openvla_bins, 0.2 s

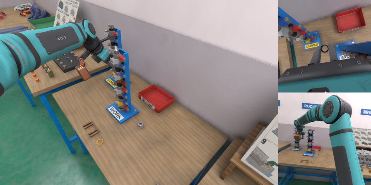R -141 -141 808, 39 45 81, 64 50 -58, 25. Base. Camera 633, 0 -76 -65

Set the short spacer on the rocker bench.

132 154 153 128 128 128 1 128 128 128
